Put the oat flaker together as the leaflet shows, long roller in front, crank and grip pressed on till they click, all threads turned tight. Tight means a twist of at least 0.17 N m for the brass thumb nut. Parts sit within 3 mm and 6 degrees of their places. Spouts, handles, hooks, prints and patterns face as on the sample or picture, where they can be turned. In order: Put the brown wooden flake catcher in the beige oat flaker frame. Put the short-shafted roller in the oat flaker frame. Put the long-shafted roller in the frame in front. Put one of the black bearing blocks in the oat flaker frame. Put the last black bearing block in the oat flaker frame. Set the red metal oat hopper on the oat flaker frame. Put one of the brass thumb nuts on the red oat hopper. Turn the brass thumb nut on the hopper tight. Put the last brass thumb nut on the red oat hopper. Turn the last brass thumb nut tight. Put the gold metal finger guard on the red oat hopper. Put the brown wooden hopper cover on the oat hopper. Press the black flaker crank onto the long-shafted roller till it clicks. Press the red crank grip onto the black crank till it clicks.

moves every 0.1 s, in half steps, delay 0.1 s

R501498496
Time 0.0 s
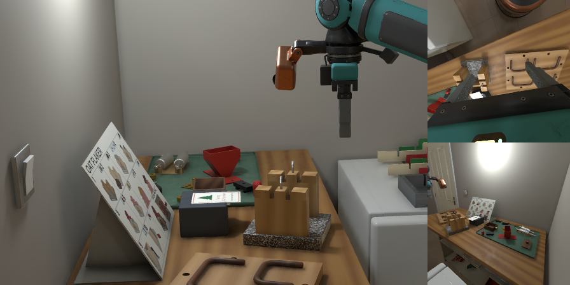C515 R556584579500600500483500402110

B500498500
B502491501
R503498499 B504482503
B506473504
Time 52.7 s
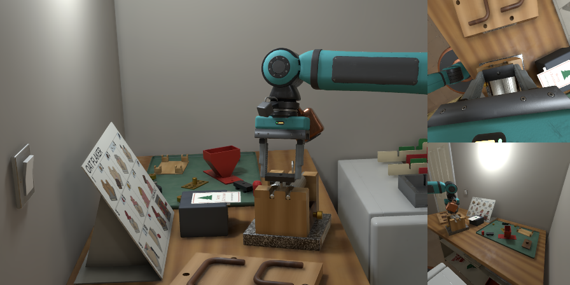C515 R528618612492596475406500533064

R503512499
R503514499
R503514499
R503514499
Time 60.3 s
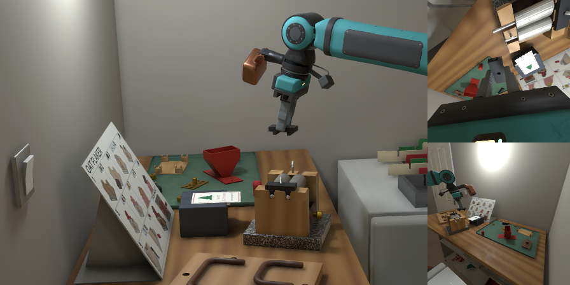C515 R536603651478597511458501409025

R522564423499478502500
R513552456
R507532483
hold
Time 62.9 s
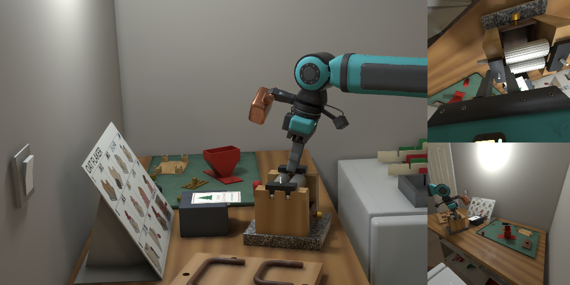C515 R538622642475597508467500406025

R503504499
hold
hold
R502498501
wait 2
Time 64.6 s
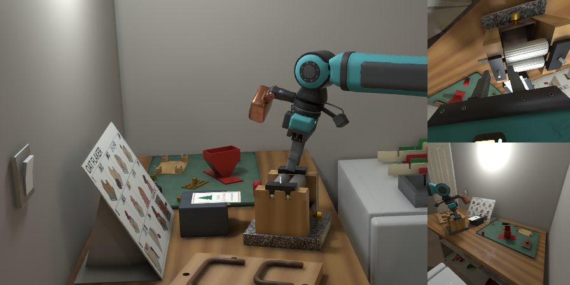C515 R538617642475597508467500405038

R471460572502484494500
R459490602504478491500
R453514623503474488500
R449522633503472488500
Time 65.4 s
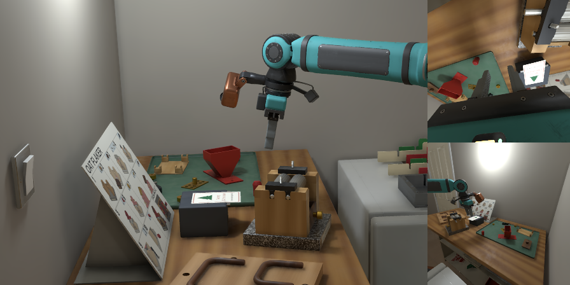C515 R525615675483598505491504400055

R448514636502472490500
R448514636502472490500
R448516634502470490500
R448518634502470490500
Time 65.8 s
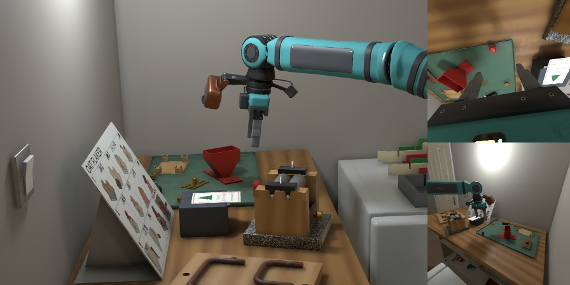C515 R517618697488599503507504400073

R449524633500470489500
R449530633500472489500
R452536631500472489500
R451542629499472491500
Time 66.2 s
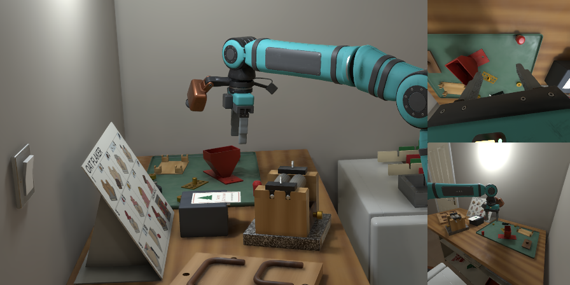C515 R508622719494600501524503403073

R451544629499470491500
R454542621499472491500
R467530588500480494500
R483516547
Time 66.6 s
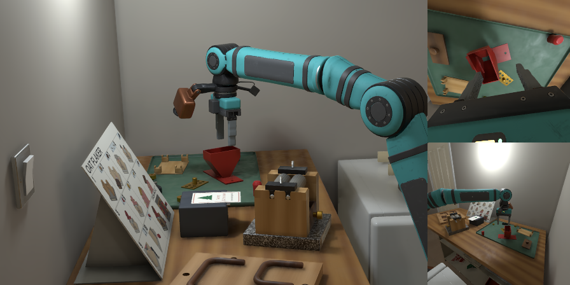C515 R501629739499600500539500408073

R496502516
hold
hold
hold
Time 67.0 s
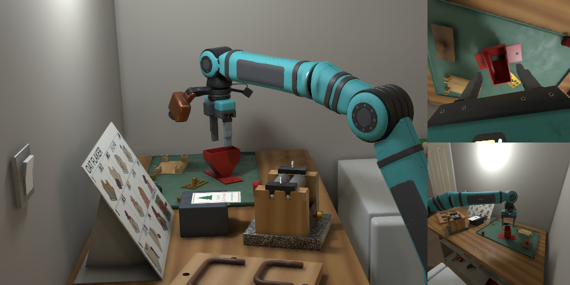C515 R499630743500600500542500409073

hold
R503512499
R503528499500498500500
R501544498
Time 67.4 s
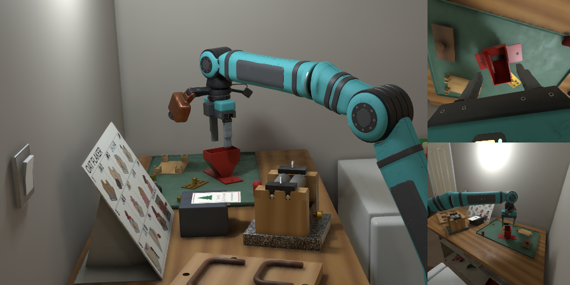C515 R499632743500600500542500409073

R501548496
R501540496
R503526497
hold
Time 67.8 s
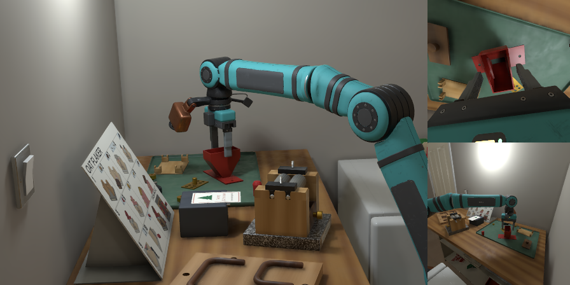C515 R499639743500600500543500410073

hold
R501498498
R501498498500500500469
hold
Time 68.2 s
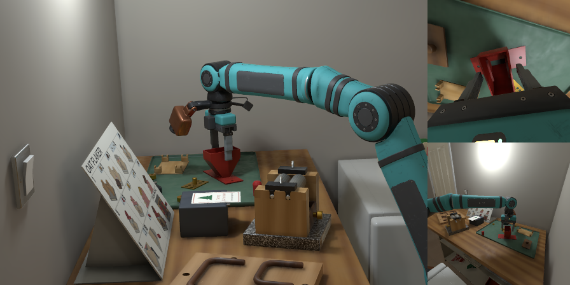C515 R499640743500600500543500410070

hold
hold
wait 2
R503468499
R504438495
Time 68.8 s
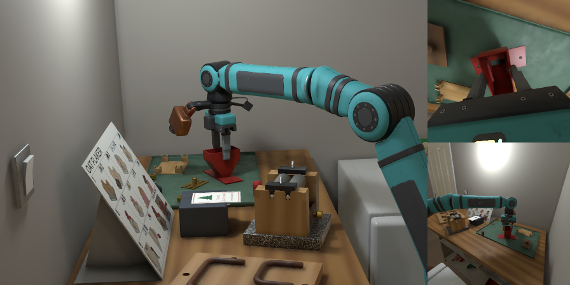C515 R499640743500600500543500410051

R508414480500504500500
R514410458500508500500
R525416426500514500500
R534426397500520500500
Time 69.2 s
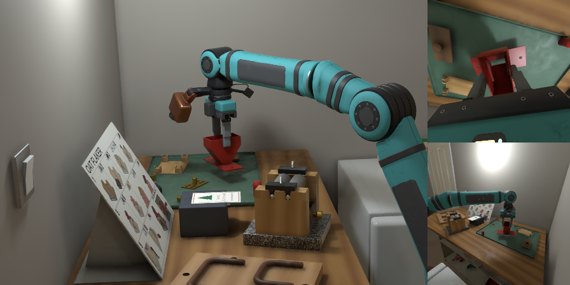C515 R501627738500600500539500408051

R542434374500524500500
R543438364500526500500
R544442363500526500500
R542444362500526500500
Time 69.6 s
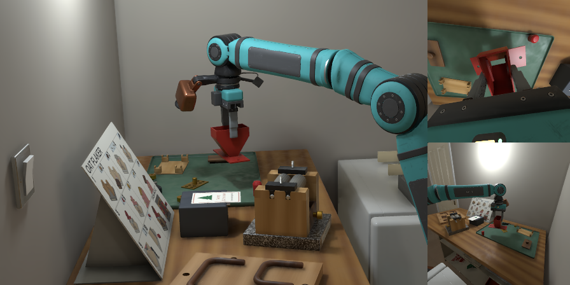C515 R507617718500600500526500404051

R542446362500526500500
R542446362500526500500
R543446360500526500500
R543446360500526500500
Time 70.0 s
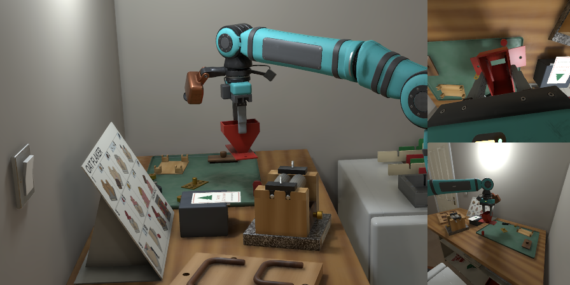C515 R513609696500600500512500401051

R543446360500526500500
R541448359500526500500
R543454360498526499500
R544460358498526499500
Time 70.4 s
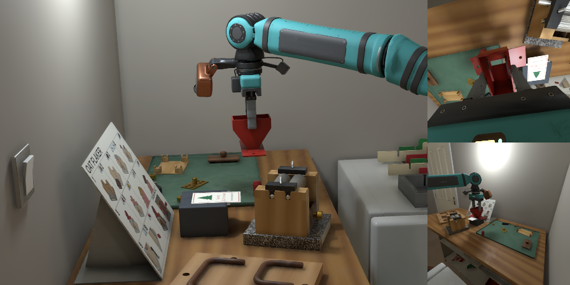C515 R519602674500600501497501400051

R545468356499526502500
R547474355500526500500
R550480354500526500500
R550484354500526500500
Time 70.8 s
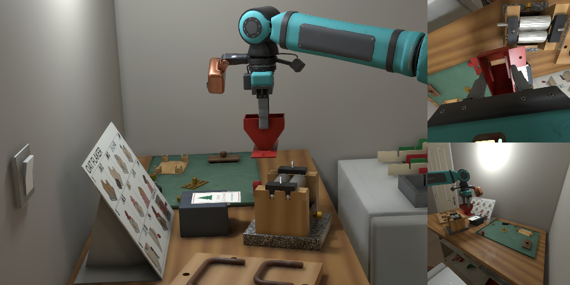C515 R526598651501600501483501401051

R550488354499526502500
R547492361499526502500
R534504399
R520516444498510499500
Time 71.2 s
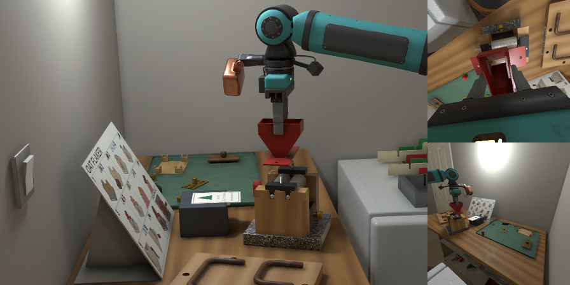C515 R533597630500600501470501405051

hold
R502510494
hold
hold
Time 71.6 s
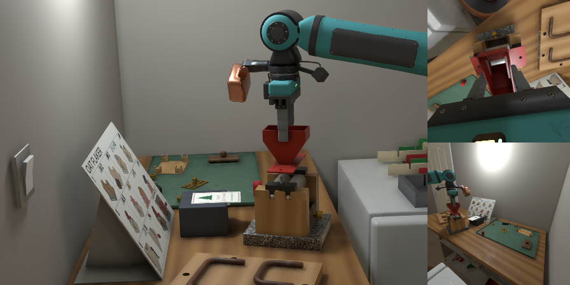C515 R534599627501600500468500405051

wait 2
R502500501
R502504501499500502500
R502508501
R502510501
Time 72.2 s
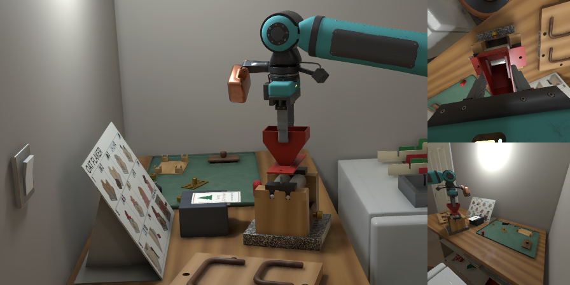C515 R534600627500600500468500405051

R502510501
R503512499
R503512499
R503512499
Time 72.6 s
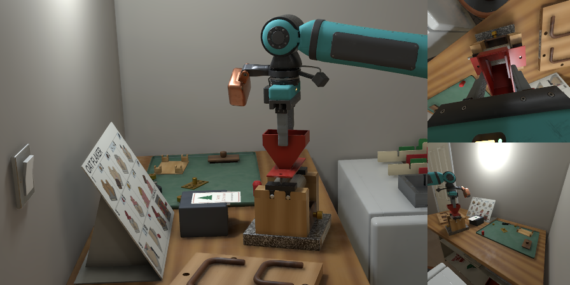C515 R533602627500600500468500405051

R503512499
R503512499
R503512499
R503512499
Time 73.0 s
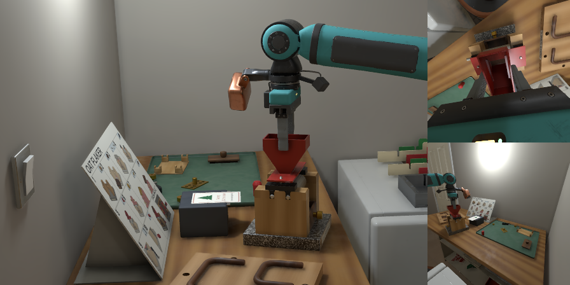C515 R534605627500600500468500405051

R503510499
hold
hold
hold
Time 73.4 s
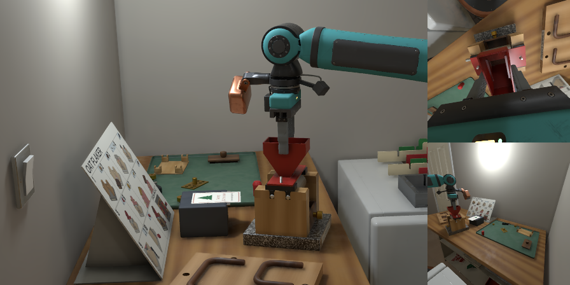C515 R534606627500600500468500405051

R503498499500500500500
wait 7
R503496499500500500513
R503498499
hold
hold
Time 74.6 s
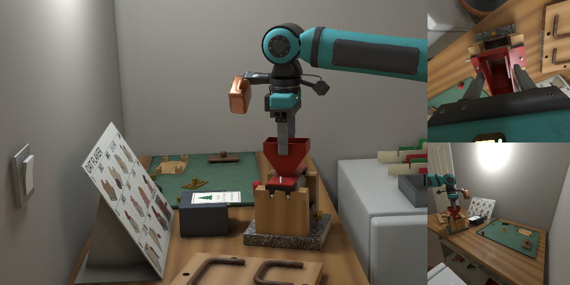C515 R534606627500600500468500405064

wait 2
R500468500
R499440504
R490430515
R476442533
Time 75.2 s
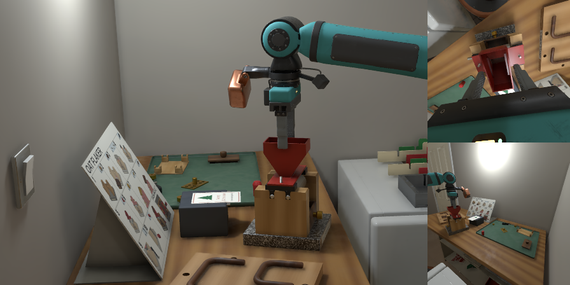C515 R533599628500600500468500405064

R454474557500498500500
R433502577
R416510587500496500500
R403508591500496500500
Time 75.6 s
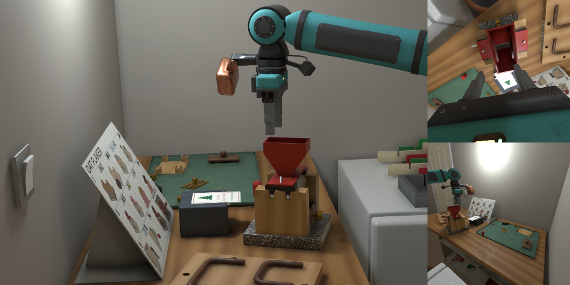C515 R524597638500600500469500405064

R402516588500496500500
R405534587500496500476
R413556584500496500500
R416570581502496501500
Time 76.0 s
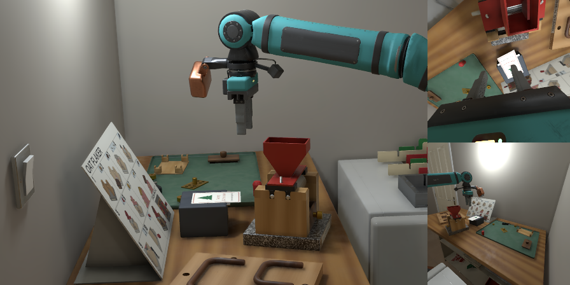C515 R508602652500600499471499404040

R421580578502496501500
R425584575502496501500
R425586575500496500500
R425586575500496500500
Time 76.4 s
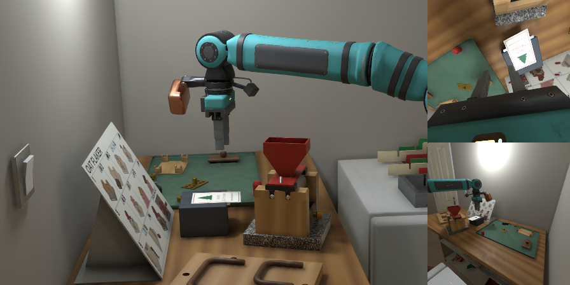C515 R496615665500600500473500404040

R425586575500496500500
R425586575502496501500
R425586574502496501500
R425586575502496501500
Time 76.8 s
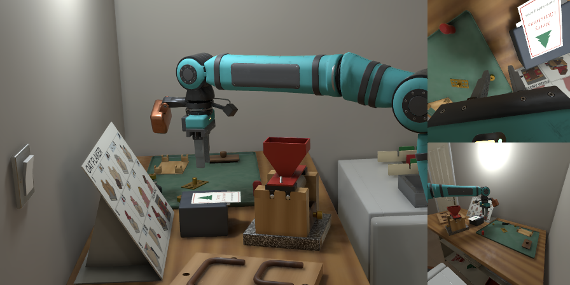C515 R483629678501600500476500403040

R425586575501496503500
R428580572
R448558550500496500500
R472530527500498500500
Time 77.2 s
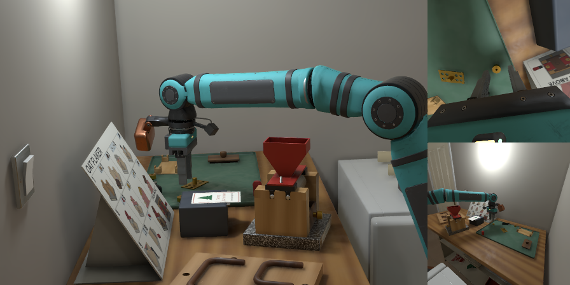C515 R472643690500600499477500403040

hold
hold
hold
R501498498
hold
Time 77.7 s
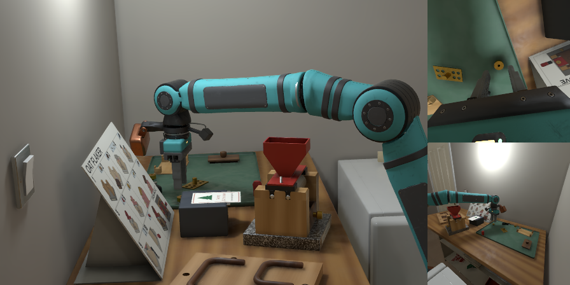C515 R470644691500600500478500402040

R501500496
R503512497502500501500
R504526495
R503542497
R503550497
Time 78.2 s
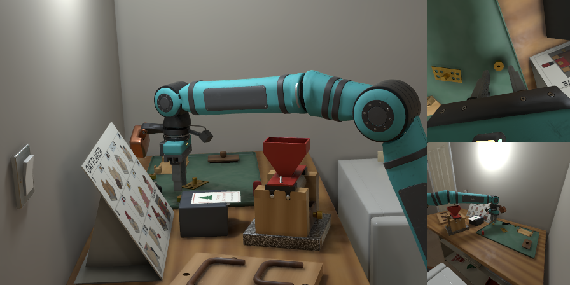C515 R471647691500600500478500402040

R501542498
R503528497
hold
hold
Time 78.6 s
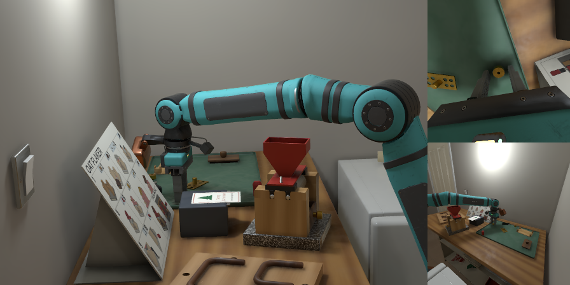C515 R471654691500600500478500402040

hold
R501498498500500500472
hold
hold
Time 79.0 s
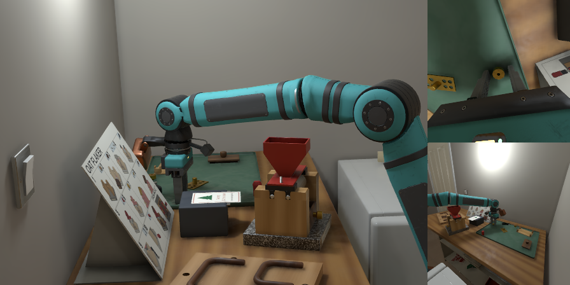C515 R471654690500600500478500402024

hold
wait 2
R503468499
R503438497
R511414489500496500500
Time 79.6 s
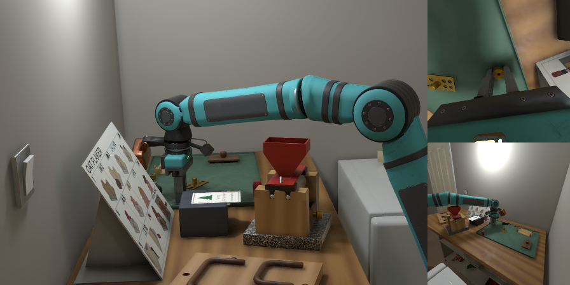C515 R471652691500600500478500402022

R522404477500492500500
R541404456500486500500
R560402436500480500500
R574402422500474500500
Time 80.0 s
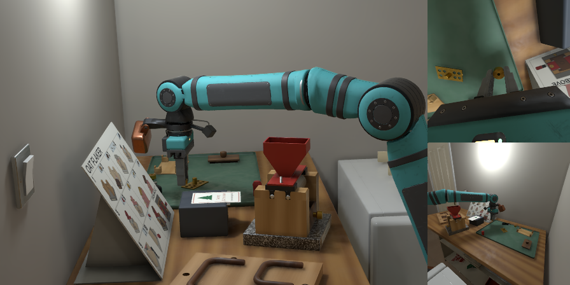C515 R474638687500600500483500401022

R581402416500472500500
R584404415500472500500
R582406412500472500500
R581406410500472500500
